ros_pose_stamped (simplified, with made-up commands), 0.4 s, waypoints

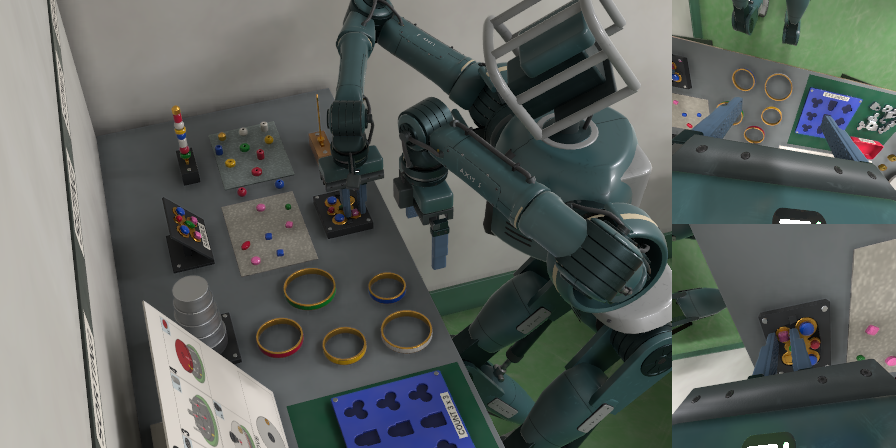R 357 -177 32, -1 0 -100, 100 2 -1, 18. L 324 138 230, 0 0 -100, 0 100 0, 110. Base. Camera 675 1144 1227, -15 -72 -67, -96 26 -6
right_pose: {position: {x: 0.3568, y: -0.1772, z: 0.0319}, orientation: {x: -0.699, y: -0.715, z: 0.002, w: 0.004}}
right_gripper: {position: 0.0177}
left_pose: {position: {x: 0.3241, y: 0.1376, z: 0.2301}, orientation: {x: 0.000, y: -1.000, z: 0.001, w: 0.000}}
left_gripper: {position: 0.1100}
base: {forward: 0.0000, left: 0.0000, turn_left: 0.000}

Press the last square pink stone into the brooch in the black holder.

right_pose: {position: {x: 0.3857, y: -0.1850, z: 0.0519}, orientation: {x: -0.745, y: -0.667, z: 0.000, w: 0.003}}
right_gripper: {position: 0.0255}
left_pose: {position: {x: 0.3241, y: 0.1377, z: 0.2297}, orientation: {x: 0.000, y: -1.000, z: 0.001, w: 0.000}}
base: {forward: -0.0005, left: -0.0002, turn_left: 0.000}
